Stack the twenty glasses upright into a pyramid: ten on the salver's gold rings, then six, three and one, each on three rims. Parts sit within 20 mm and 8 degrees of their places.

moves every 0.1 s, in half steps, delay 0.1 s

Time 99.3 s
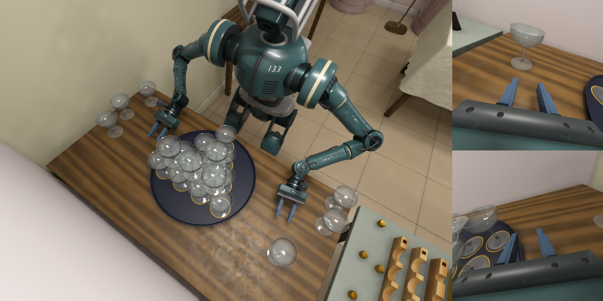C559 R417720394444537426420500560037e443695509 L558727306464537414408500538038e646688378

R465532535500518500500e531518511
R481518522500510500500
R492508510
hold
R498500501
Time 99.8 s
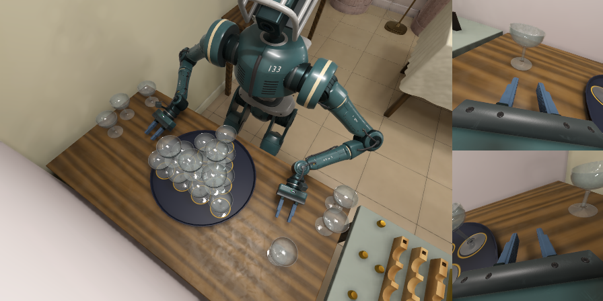C559 R410727402434537435430500571037e450698512 L558727306464537414408500538038e646688378

hold
hold
B495499500
B484497500
B469493500
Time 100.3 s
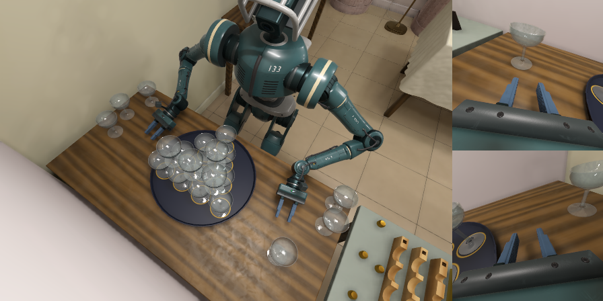C559 R410727403434537435430500571037e450698513 L558727307465537414408500538038e646688379

B456490500
B449489499
B449489499
B456490500
B469493500
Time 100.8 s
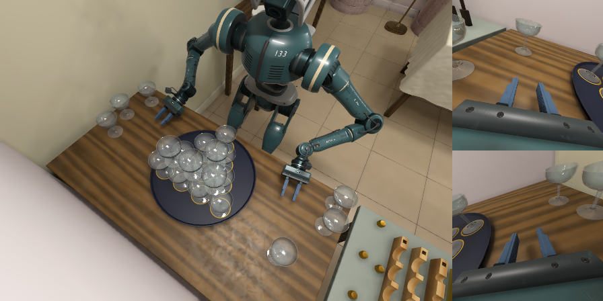C559 R419727427434537435430500571037e458698534 L567727330464537414408500538038e654688400

B486497500
hold
hold
hold
hold
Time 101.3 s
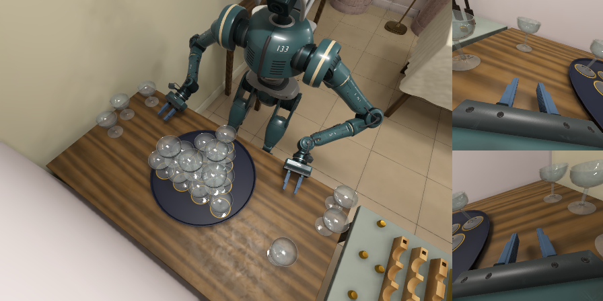C559 R420727432434537435430500571037e461698542 L569727336464537414408500538038e657688408

hold
R498502516500504500500 L516500502500496500500
R499502532500510500500 L534500504500490500500
R500502543500520500500 L549500509500482500500
R499500546500526500500 L554502510500476500500
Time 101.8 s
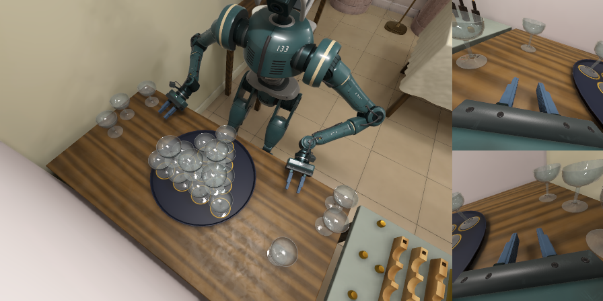C559 R420727436431537438433500575037e463698544 L573727336469537413406500534038e658687409

R500502548499532498500 L555502512500470500500
R503502546500536500500 L555500512500466500500
R502502544500538500500 L554500513500464500500
R503500541500538500500 L552500514500464500500
R502500539500536500500 L551500512500464500500
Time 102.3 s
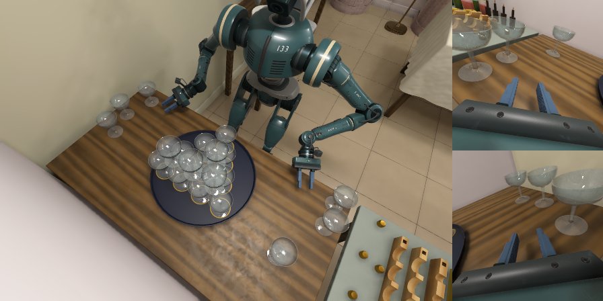C559 R421727449415537463460500592037e474705544 L588727340495537407400500505038e659689416

R502502539500536500500 L551500512500464500500
R500502540500538500500 L550500511500464500500
R500502540500538500500 L550502511500466500500
R497502540500538500500 L552502507500466500500
R492504539500536500500 L553502501499466498500
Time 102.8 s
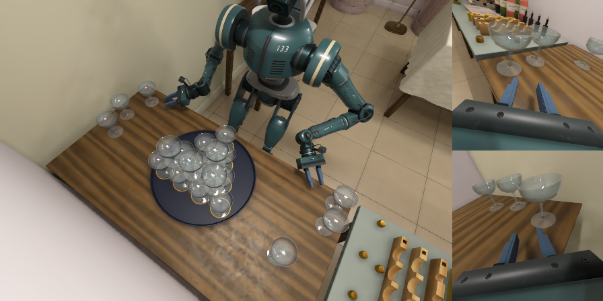C559 R421728460407537494493500600037e485713537 L602727343525538411404500473038e656696422

R481506534500528500500 L547504488499472498500
R474506526500520500500 L539506479500480500500
R477506515 L526506481
R483504506500504500500 L512504485500496500500
R489502502 L505502492
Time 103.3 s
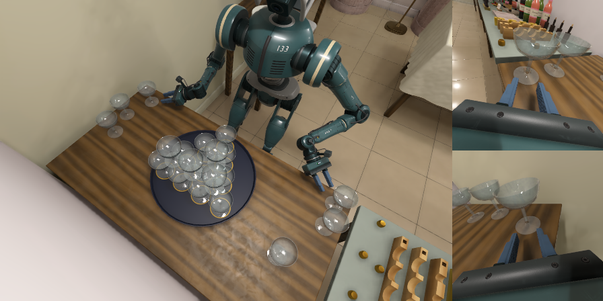C559 R416729466408537511512500599037e487716532 L612729340541537417410500456038e654699423

hold
hold
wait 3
R501500497 L499500498
hold
L499500498
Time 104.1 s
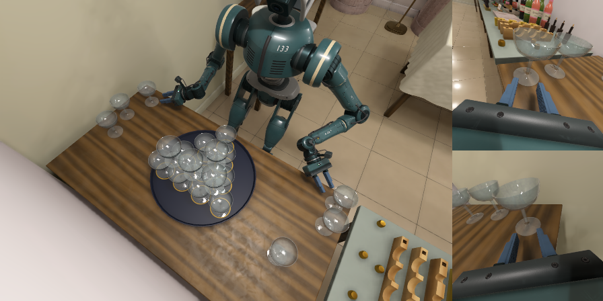C559 R415729466408537512513500599037e487716531 L612729339542537417411500455038e653699422

hold
hold
R464504504
R428508506
R413508509
R418504510
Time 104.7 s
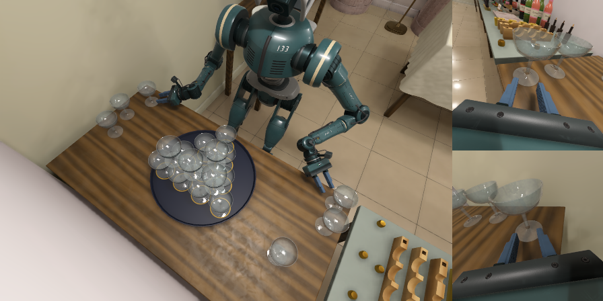C559 R408730467408537512513500599037e483716531 L612729338542537417411500455038e653699422

R442500507
R469500504
R489500502
hold
hold
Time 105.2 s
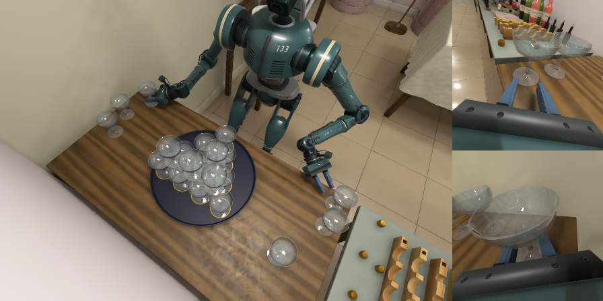C559 R395731469408537512513500599037e476714530 L612729339542537417411500455038e653699422

R500500500500500500470
hold
hold
hold
hold
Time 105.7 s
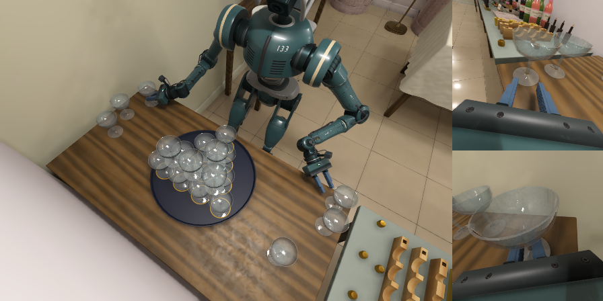C559 R395731469408537512513500599011e476714530 L612729339542537417411500455038e653699422

hold
R502498499
R503488498500498500496
R506474494500496500500
R516462480500490500500
R530456461500480500500
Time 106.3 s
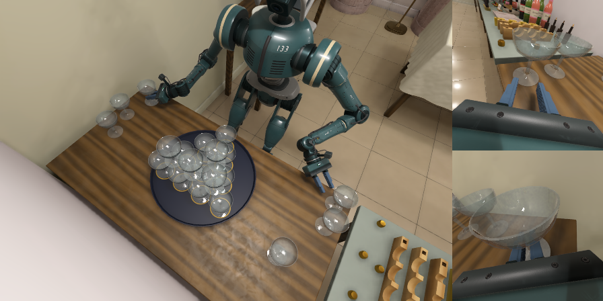C559 R396727468408537510511500599010e476714530 L612729339542537417411500455038e653699422

R542456444501470502500e497496507
R550462434501464502500
R554468429500464500500
R554470429498462501500
R554472429498462501500
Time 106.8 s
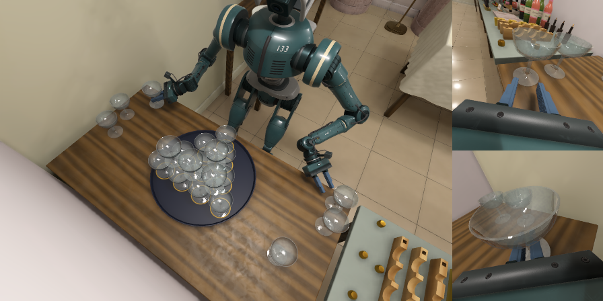C559 R408717451409537483482500598010e474712532 L612729339542537417411500455038e653699422

R555474431500462500500
R555474431500462500500
R558476431500462500500
R558474431500462500500
R558474431500462500500e478496481
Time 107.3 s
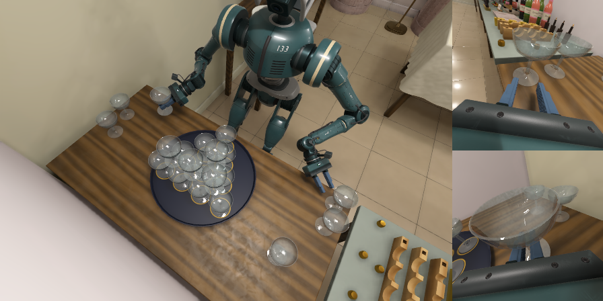C559 R423710432420537453449500586010e469710531 L612729339542537417411500455038e653699422

R556476432500462500500
R556476432500462500500
R557474434500462500500
R559474433500464500500
R559474433500462500500e472494461
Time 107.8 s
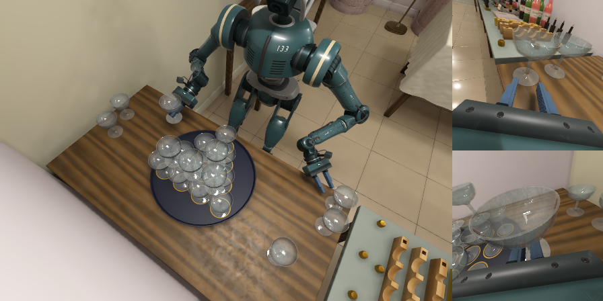C559 R438704414441537428423500563010e461708524 L612729339542537417411500455038e653699422

R559476433500462500500
R560476435500462500500
R560476435500462500500
R560476435500462500500
R560476435499462498500e476488444
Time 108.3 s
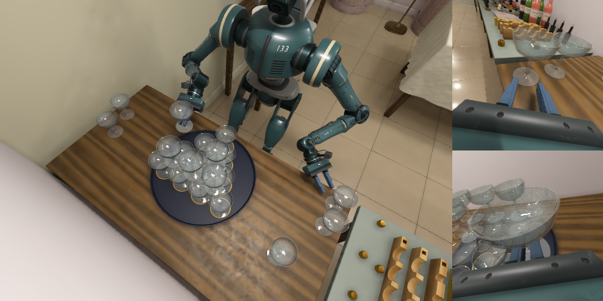C559 R454697396469538413406499533010e453706512 L612729339542537417411500455038e653699422

R561480432499462498500
R558484431500464500500
R547496436500470500500
R535506444499478498500e481476455
R518510462499488498500e484482472
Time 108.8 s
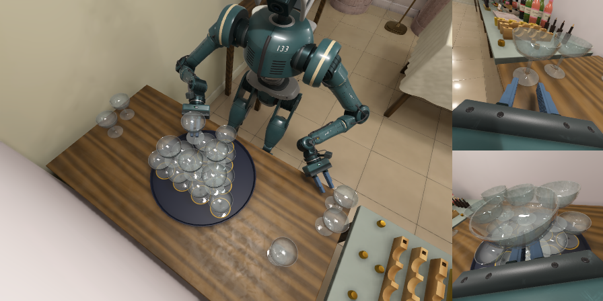C559 R469694378498538407400500503010e447702496 L612729338542537417411500455038e653699422

R504510481500496500500
hold
R499502498
hold
hold
R499510484 L518506472
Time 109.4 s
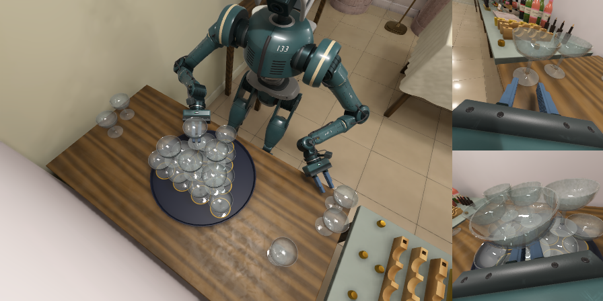C559 R470696374501537407400500499010e445700492 L612729339542537417411500455038e653699422

R499520469501500497500 L536512441
R500526467 L542510425
R499524477e503498486 L538506430
R498516487e494492494 L526502452
R497510495e492490498 L514500477
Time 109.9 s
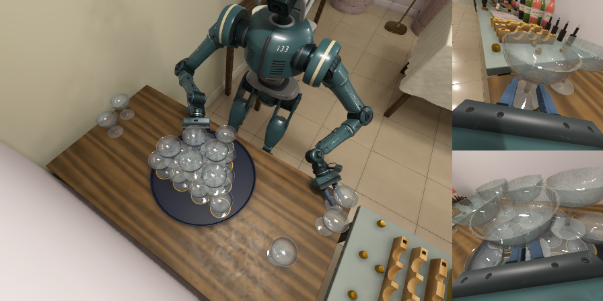C559 R470701368501538407400501499010e447700488 L620731323542537417411500455038e654697417

R498508501 L505498492
hold
hold
hold
R500502500500500500528 L498502501500500500469
hold
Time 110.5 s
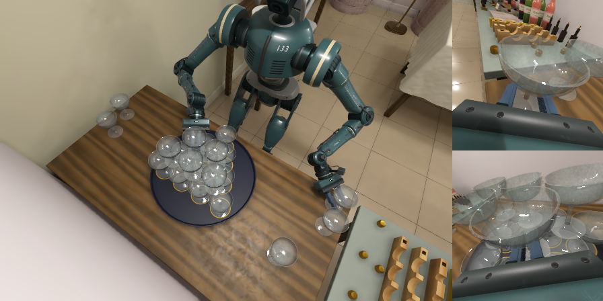C559 R470702368501538407400501499010e446699488 L621731321542537417411500455038e654696415

L500500500
hold
hold
hold
L500498500
